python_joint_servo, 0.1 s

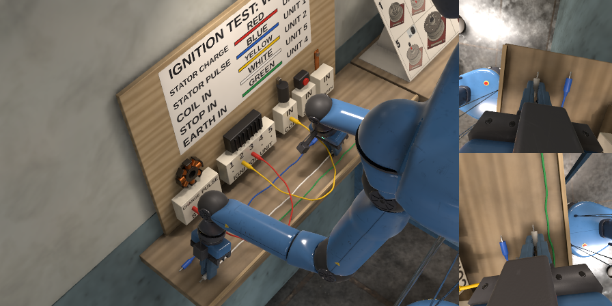R joints -15 13 82 -16 -99 103, 503 -161 875, 0 -27 -96, -100 -2 0, 11. L joints 10 12 83 -15 -92 78, 508 355 875, 1 27 -96, 100 -2 0, 11. Torso joints 780. Base. Camera -299 869 2397, 51 -41 -75, -73 -67 -12
right.servo_j([-0.268, 0.228, 1.432, -0.272, -1.725, 1.790])
right.gripper.move(0.011)
left.servo_j([0.183, 0.218, 1.445, -0.270, -1.605, 1.355])
left.gripper.move(0.011)
torso.move(0.780)
base.move(0.000, 0.000, 0.000)

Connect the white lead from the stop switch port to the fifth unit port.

right.servo_j([-0.281, 0.223, 1.484, -0.280, -1.762, 1.773])
right.gripper.move(0.000)
left.servo_j([0.175, 0.208, 1.505, -0.269, -1.648, 1.324])
left.gripper.move(0.000)
